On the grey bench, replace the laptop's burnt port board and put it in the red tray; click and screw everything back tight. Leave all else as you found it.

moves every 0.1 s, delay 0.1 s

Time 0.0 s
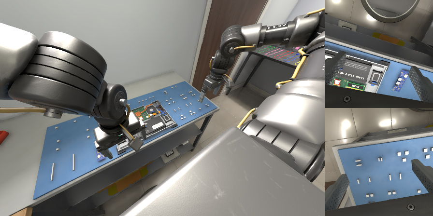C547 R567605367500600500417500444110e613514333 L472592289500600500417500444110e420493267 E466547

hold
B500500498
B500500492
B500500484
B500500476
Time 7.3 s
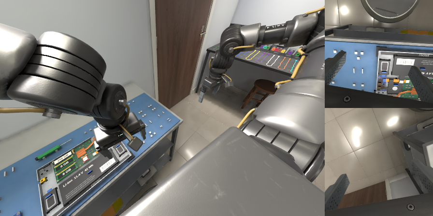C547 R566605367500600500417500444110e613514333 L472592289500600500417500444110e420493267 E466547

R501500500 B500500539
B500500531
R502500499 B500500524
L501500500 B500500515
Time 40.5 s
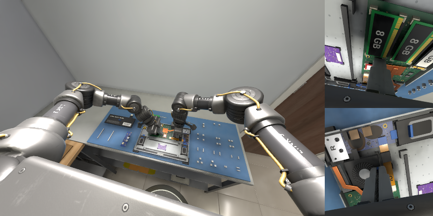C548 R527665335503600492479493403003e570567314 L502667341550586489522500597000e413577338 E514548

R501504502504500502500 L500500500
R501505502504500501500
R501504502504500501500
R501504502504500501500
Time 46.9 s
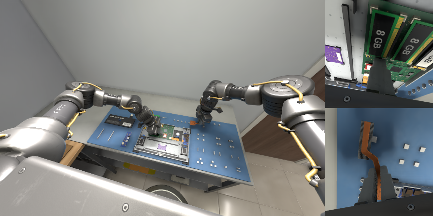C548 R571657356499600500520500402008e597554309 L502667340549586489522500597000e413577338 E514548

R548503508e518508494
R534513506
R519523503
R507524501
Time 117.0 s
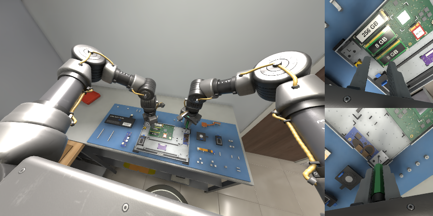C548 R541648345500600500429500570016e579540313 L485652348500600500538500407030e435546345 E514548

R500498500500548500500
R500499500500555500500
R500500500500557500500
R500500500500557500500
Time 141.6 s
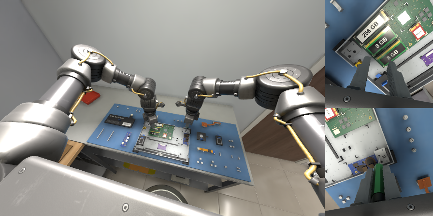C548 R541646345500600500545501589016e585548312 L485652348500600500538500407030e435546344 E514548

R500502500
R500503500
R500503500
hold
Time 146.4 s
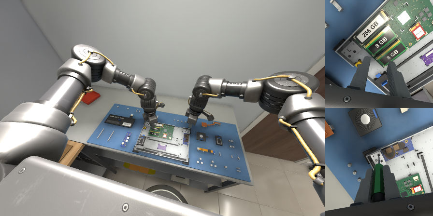C548 R546645344500600500450500413016e591551311 L485652348500600500538500407030e435546344 E514548

R500503500500529500500e499499501
R500501500500519500500
R500500500500509500500
hold
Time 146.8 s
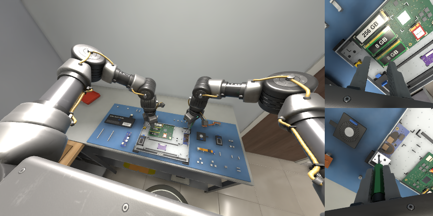C548 R546646344500600500417500444016e590552311 L485652348500600500538500407030e435546344 E514548

hold
R500500499500500500500
hold
hold
hold
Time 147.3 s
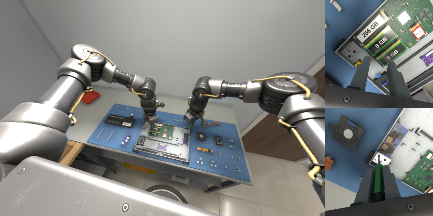C548 R546646344500600500416500446016e591552311 L485652348500600500538500407030e435546344 E514548

R500501500
R499503500
R499504500
R500503500
hold
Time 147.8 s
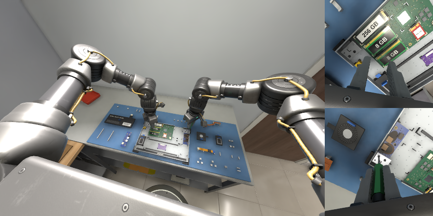C548 R546647344500600500416500446016e590553311 L485652348500600500538500407030e435546344 E514548

hold
R500502500500492500500
R500502500500482500500e498496502
R500503500500467500500
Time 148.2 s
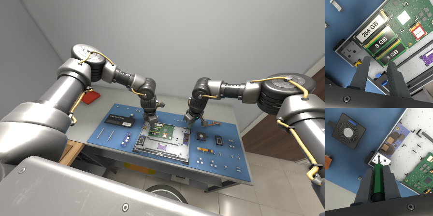C548 R546647344500600500420500440016e590553311 L485652348500600500538500407030e435546345 E514548

R500503500500453500500e496488502
R500503500500445500500
R500503500500443500500
R500503500500443500500e492486501
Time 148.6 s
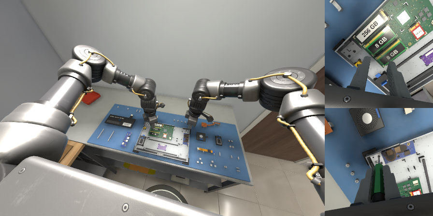C548 R546648344500600500474500404016e588549312 L485652348500600500538500407030e435547345 E514548

R500503500500443500500
R500503500500443500500
R500503500500444500500e496493500
R500503500500443500500e498496500
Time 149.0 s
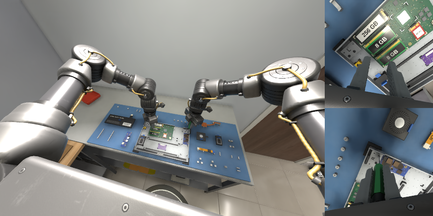C548 R546648344500600500560500420016e585542312 L485652348500600500538500407030e435546345 E514548

R500502500500443500500e500500500
R500502500500443500500e501502500
R500503500500443500500
R500503500500443500500e501501500
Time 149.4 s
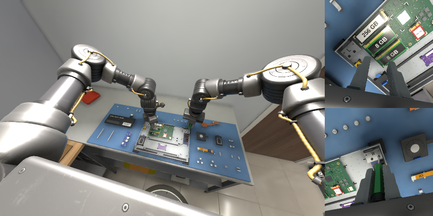C548 R546647344500600500598500478016e584541312 L485652348500600500538500407030e435546345 E514548

R499503500500444500500e502502500
R500502500500444500500e502502500
R500502500500444501500e502503500
R500502500500443501500e500500500
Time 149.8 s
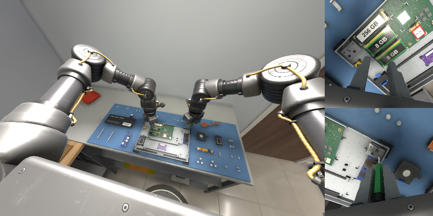C548 R546648344501600500583499555016e584541312 L485652348500600500538500407030e435546345 E514548

R500502500500443500500e501502500
R499503500500443500500
R500503500500444500500e501502500
R500503500500444500500e503505500
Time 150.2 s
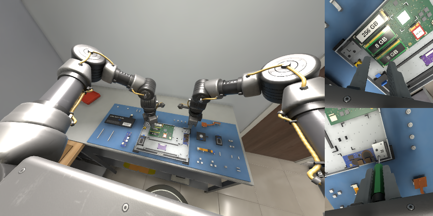C548 R546648344500600500517500598016e584541312 L485652348500600500538500407030e435546345 E514548

R500503500499443501500
R500503500499443501500
R500502500500447500500
R499502499500466500500
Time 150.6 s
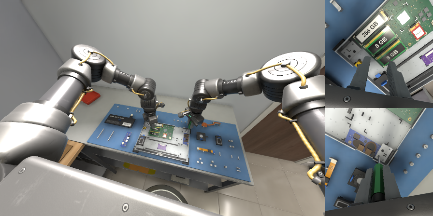C548 R545648344500600500441500581016e583540312 L485652348500600500538500407030e435546345 E514548

R500502500500486500500
hold
R500503500
hold
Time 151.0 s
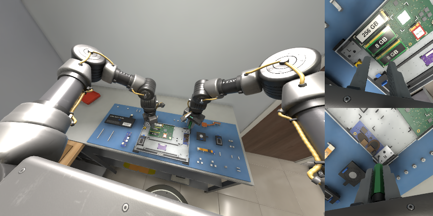C548 R546648344500600500426500567016e581537312 L485652348500600500538500407030e435546345 E514548

R500501500500504500500
R499497500500511500500
R499496500500525501500
R500497500500542501500
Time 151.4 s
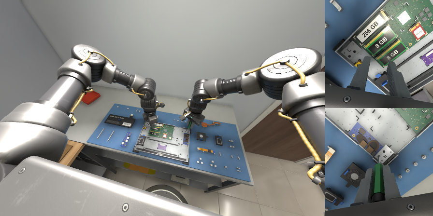C548 R545647344500600500434500575016e581538312 L485652348500600500538500407030e435546344 E514548

R501499500500554500500
R500500500500558500500
R500500500500558500500
R500500500500557500500
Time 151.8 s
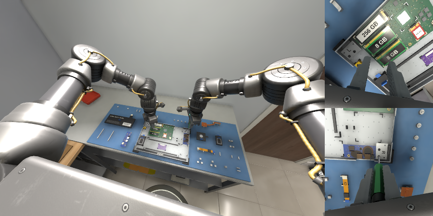C548 R545647344500600500504500600016e586542312 L485652348500600500538500407030e435546345 E514548

R500500500500557500500
R500500500500557500500
R500500500500557500500
R500499500500558500500
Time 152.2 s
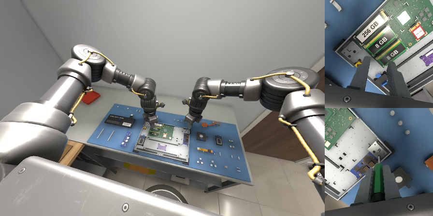C548 R545647344500600500576500565016e589549311 L485652348500600500538500407030e435546345 E514548

R500500500500558500500e503509500
R500500500500557500500e500503500 Le499500500
R500500500500557500500e500501500
R500500499500557500500e500500501
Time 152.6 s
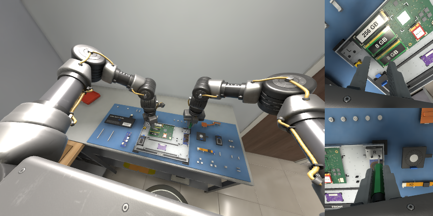C548 R545647344500600500599500487016e590553311 L485652348500600500538500407030e435546344 E514548

R500500499500557500500e499497501
R500499500500557500500
R500499500500557500500e500501500
R501500499499558500500e500501501
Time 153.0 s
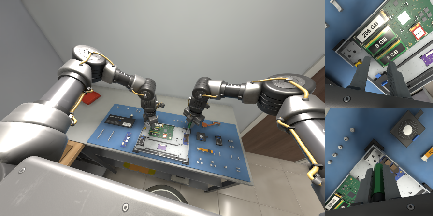C548 R546647344500600500558500418016e590553311 L485652348500600500538500407030e435547345 E514548

R500500500500558500500e499498501
R500500500500557500500e500500501
R500500499500558500500e500498501
R500499499500557501500e502500501
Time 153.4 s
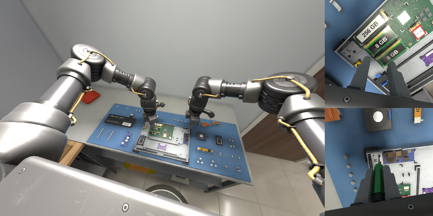C548 R546646344500600500478500402016e590552311 L485651348500600500538500407030e435546344 E514548

R500500500500545500500e499498500
R500502500500523500500
R500503499500506500500e499498501
R500502500
